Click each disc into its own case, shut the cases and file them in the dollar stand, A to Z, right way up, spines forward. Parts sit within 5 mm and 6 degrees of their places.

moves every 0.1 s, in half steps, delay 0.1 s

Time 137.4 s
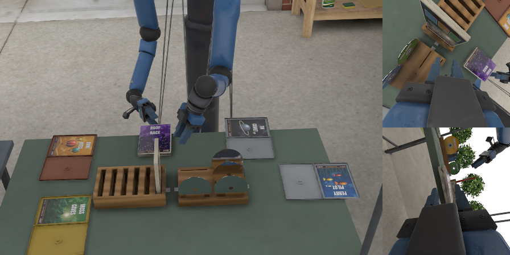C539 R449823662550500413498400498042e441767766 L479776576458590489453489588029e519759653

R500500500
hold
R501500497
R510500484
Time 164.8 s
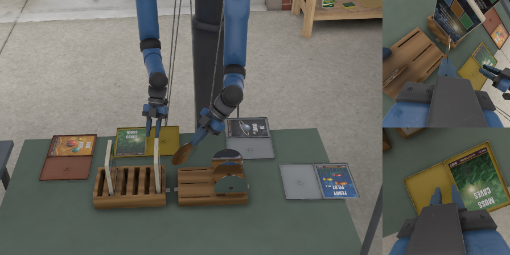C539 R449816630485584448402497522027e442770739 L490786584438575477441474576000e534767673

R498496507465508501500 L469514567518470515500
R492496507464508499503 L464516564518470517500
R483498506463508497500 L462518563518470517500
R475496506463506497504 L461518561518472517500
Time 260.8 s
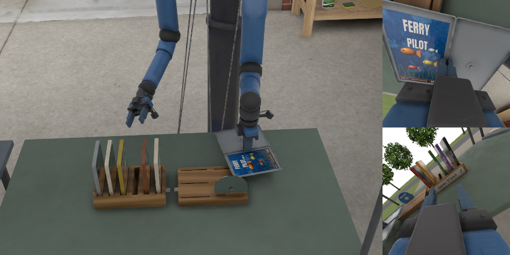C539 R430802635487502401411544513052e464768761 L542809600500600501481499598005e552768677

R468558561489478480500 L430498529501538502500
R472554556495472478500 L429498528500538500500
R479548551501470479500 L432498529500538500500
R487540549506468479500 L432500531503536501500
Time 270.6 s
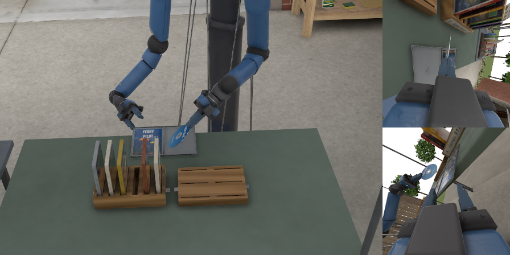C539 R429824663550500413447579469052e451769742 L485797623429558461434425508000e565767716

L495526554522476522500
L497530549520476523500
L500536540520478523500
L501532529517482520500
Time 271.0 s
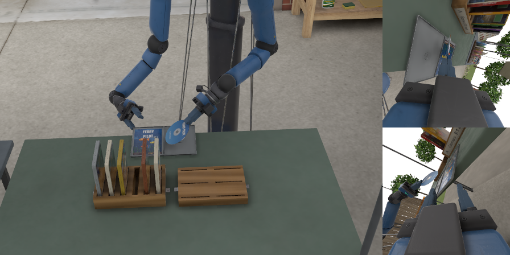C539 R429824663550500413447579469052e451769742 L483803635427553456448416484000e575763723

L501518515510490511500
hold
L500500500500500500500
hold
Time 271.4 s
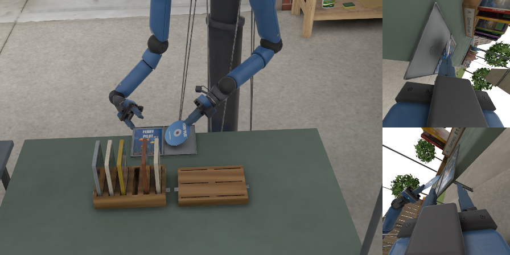C539 R429824663550500413447579469052e451769742 L484807638426550454458413473000e579762724

hold
hold
R512500479 L500512500
R524500458 L502524499500498500514
R531498452 L502518499
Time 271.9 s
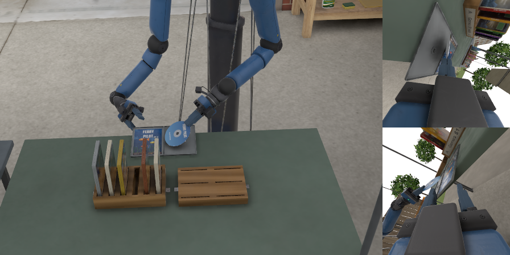C539 R431824659550500413447579469052e451769742 L484809638427550454458413473000e579762724

R527498455
R517500473 L500500500
hold
hold
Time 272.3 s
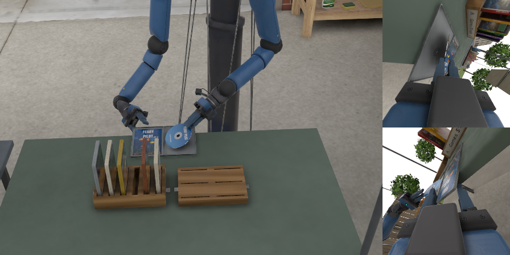C539 R436824652550500413447579469052e451769740 L484811638427550453458413473014e579762723

hold
hold
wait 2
L500502500
L506516504
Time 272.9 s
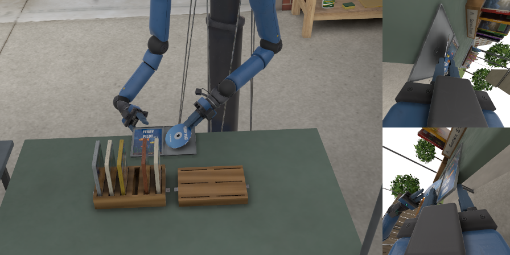C539 R436824652550500413447579469052e451769740 L484811638427550453458413473014e579762723

L511532507
L513540508
L511538507
L513524506
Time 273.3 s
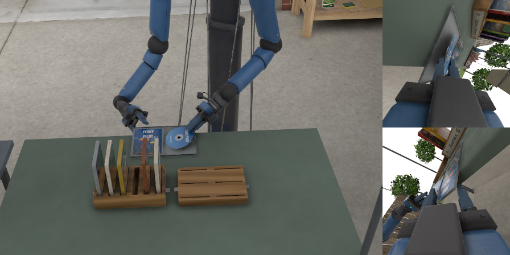C539 R436824652550500413447579469052e451769740 L486818640427550453458413473014e579762724

L516506510
L516500511
L516496510500502500500
L516484499506506492500
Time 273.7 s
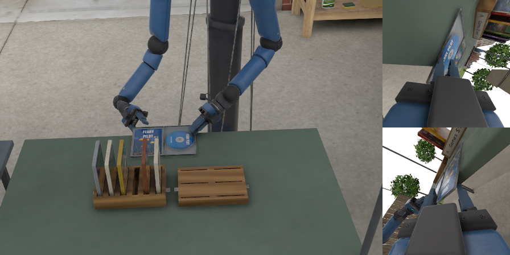C539 R436824652550500413447579469052e451769740 L489820642427550454458413473014e579761726

L515474487513508483504
R499500498 L509482476518508477500
L501494470520508472507
L492500469522506470500
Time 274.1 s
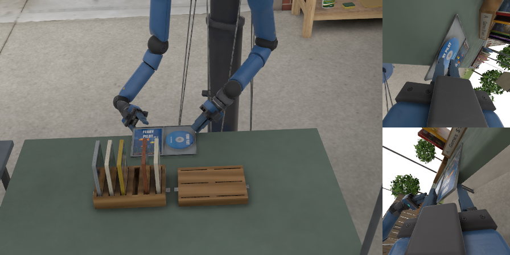C539 R436824652550500413447579469052e451769740 L492816639432563463445423468014e574762728

L487504473520504470509
L482506478519502468500
L475504483518500467500
L471504489518498467500
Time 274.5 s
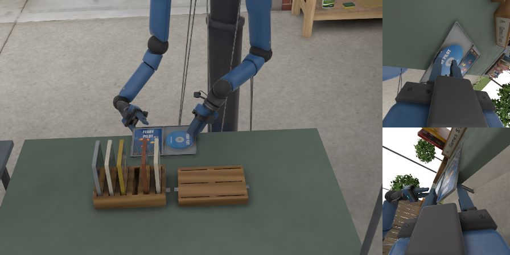C539 R436824652550500413447579469052e451769740 L488817633448582476429443459024e567767714

L470506493517498469500
L470504497517498469500
L469504502517498467503
L472506505517498467500
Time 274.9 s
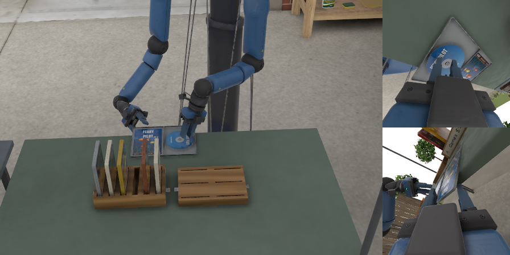C539 R436824652550500413447579469052e451769740 L482818631471595487419468452024e556770698

L477508508515498468500
L482512510515496468500
L487516511513496470500
L494522506507498483500
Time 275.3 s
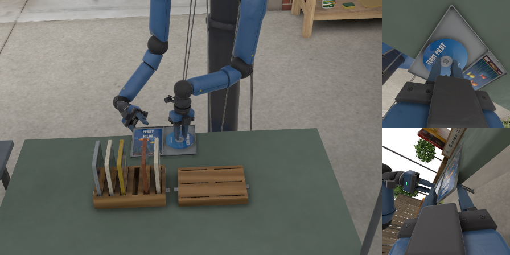C539 R436824652550500413447579469052e451769740 L477820633495600497415494447027e543769687

L499526503503500495500
L503516501
L500504500
hold
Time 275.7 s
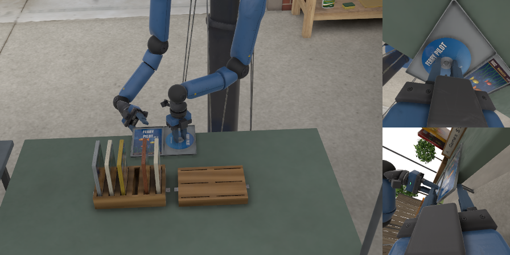C539 R436824652550500413447579469052e451769740 L476824634500600500415500447027e539768684

hold
L500512500
L500520500
L500530500
L500538500
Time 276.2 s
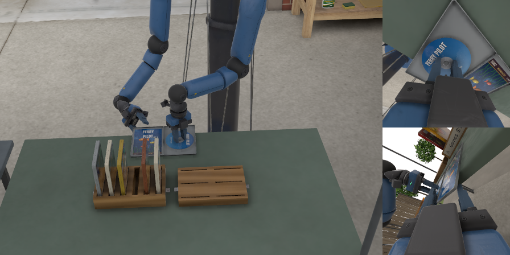C539 R436824652550500413447579469052e451769740 L476824634500600499415499447027e539768684

hold
L502540499
hold
hold
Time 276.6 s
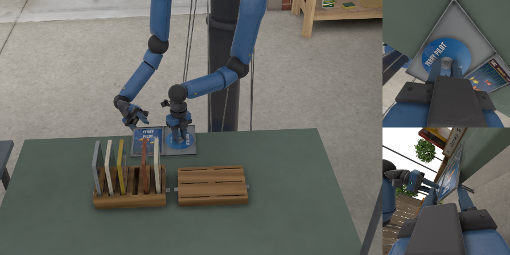C539 R436824653550500413447579469052e451769740 L476824634500600499415499447027e539767683

R501468496492500515500 L504494499
R505434496484500528500 L510448499499500503500
R519420500482500533500 L530414494492500509500
R535422505480500534500 L558412498490500514500
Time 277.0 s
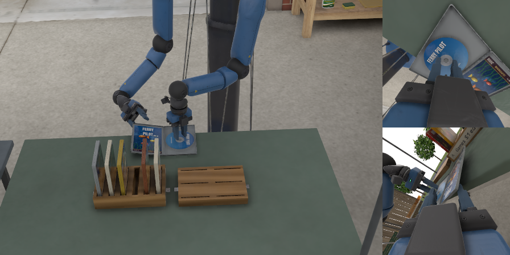C539 R436815652550501413436568464052e457770745 L478817633499600498415498447027e540768684

R551430506480500534500 L577420498490500514500
R558438504479500532500 L585428497489500512500
R563450500479500532500 L587436497489500512500
R565458498479500532500 L579442497490500509500
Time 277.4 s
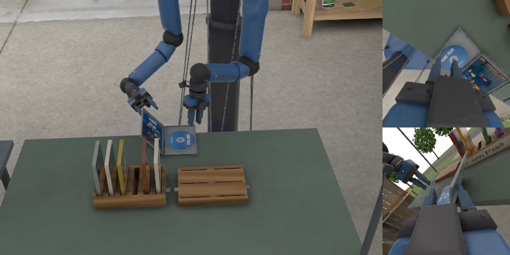C539 R448800653550501413422543455052e468769756 L495800633488599491416485448027e550770692

R563462494479500532500 L550462498494500506500
R558466491481500532500
R556480492482500533500
R557494494480500534500
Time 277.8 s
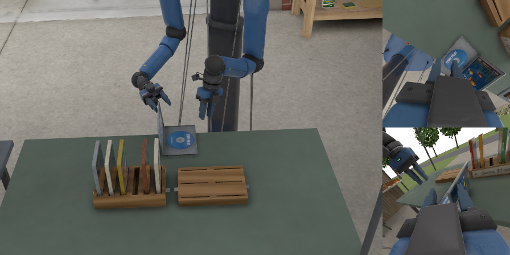C539 R462793651550500413414516451052e471767766 L503794632484598487417480448027e556770698

R563510498479500532500
R568526503481500532500
R566538503482500533500
R561546505482500533500
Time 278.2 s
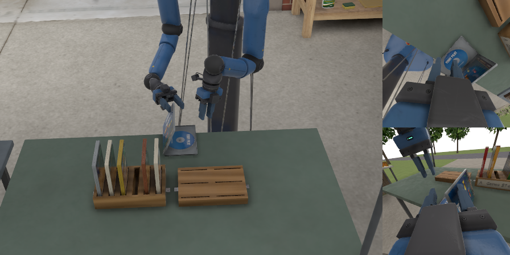C539 R476796651549500413414486451052e467766773 L503794632484598487417480448027e556770698

R552552504482500533500
R541554503481498532500
R532554502481498532500
R528552503482500533500
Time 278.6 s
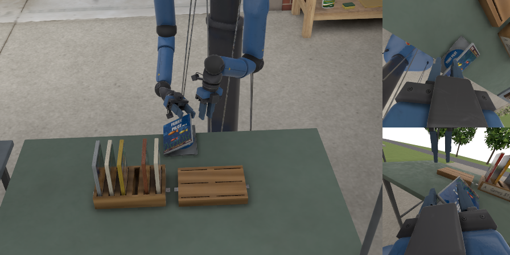C539 R486807651550499413421459455052e460766772 L503794632484598487417480448027e556770698

R532532513482500535500
R531510524480500534500
R513504534480500534500
R493506536482500533500
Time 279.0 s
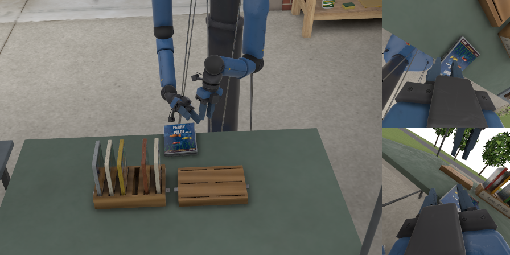C539 R493813655550499413434434463052e456767770 L503794632484598487417480448027e556770698

R484508535482500533500
R483510531481500532497
R477514518481500532500
R468516504482500533495
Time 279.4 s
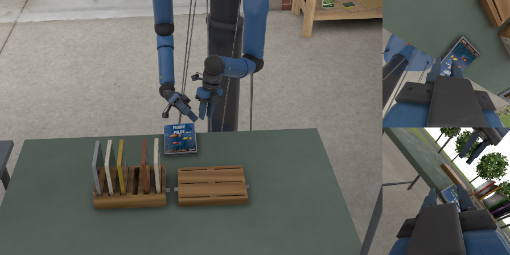C539 R489815662550500413453416474051e457765775 L503794632484598487417480448027e556770698

R465518497482500533500
R468518498481500532500
R468518498481500532500
R466518499481500532495
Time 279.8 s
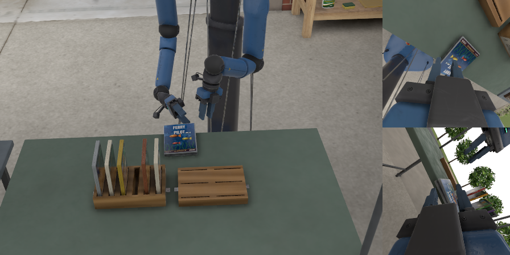C539 R482819662550499413476404487047e463766772 L503794632484598487417480448027e556770698

R466520499481500532500
R468518498483500531500
R480510498491500518500
R494502500497500505500
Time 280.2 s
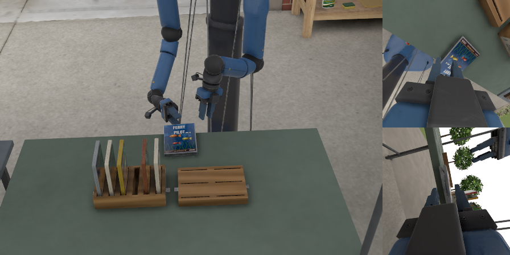C539 R475823662550499413499400500042e466767766 L503794632484598487417480448027e556770698

R500500500
hold
R501500497
R510498484
R516500472501500502500
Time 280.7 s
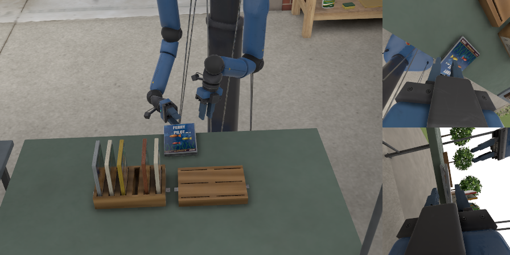C539 R475823661550499414499400500042e466768765 L503794632484598487417480448027e556770698

R518500465501498502500
R518500467
R512500479
hold
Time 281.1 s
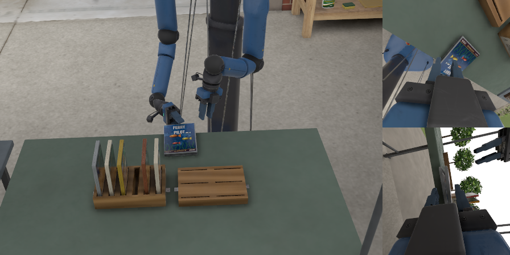C539 R479823654551500414500400500042e462768761 L503794632484598487417480448027e556770698

hold
R501498502500500500460
R500500500500500500460
R500500500500500500460
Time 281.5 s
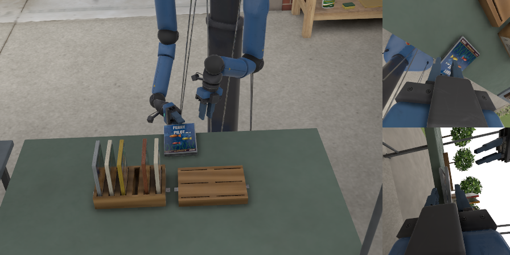C539 R479823654551500414500400500042e462769761 L503794632484598487417480448027e556770698

hold
R500500500500500500469
hold
hold
